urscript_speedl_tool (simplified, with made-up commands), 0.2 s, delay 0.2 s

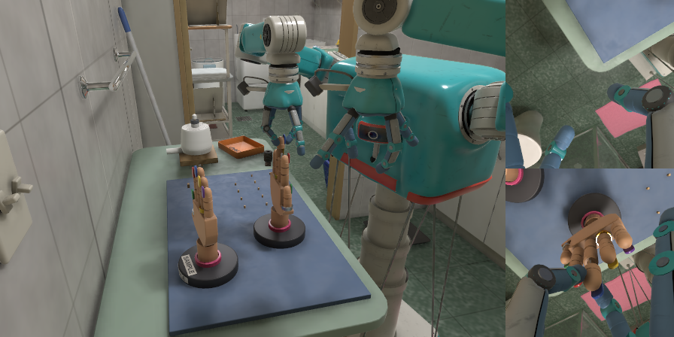R 60 266 738, 0 100 0, 91 0 42, 11, tips 0 -13 123, 80 0 120, 0 12 123, -77 0 121. L 172 217 514, 1 100 0, -43 0 90, 47, tips 0 30 123, 95 0 110, 0 -30 123, -95 0 110. Base. Camera 526, -1 41 91, 100 1 0

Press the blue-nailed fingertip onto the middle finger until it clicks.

right: speedl(in_tool([0.001, -0.001, 0.034, 0.00, -0.01, -0.02]), a=5)
right: rq_move(255)
right: set_thumb([0.000, 0.000, 0.000])
right: set_index([0.000, 0.000, 0.000])
right: set_middle([0.000, 0.000, 0.000])
right: set_ring([0.000, 0.000, 0.000])
left: speedl(in_tool([0.000, 0.000, 0.000, 0.00, 0.00, 0.00]), a=5)
left: rq_move(160)
left: set_thumb([0.000, 0.000, 0.000])
left: set_index([0.000, 0.000, 0.000])
left: set_middle([0.000, 0.000, 0.000])
left: set_ring([0.000, 0.000, 0.000])
set_base([0.000, 0.000, 0.00])
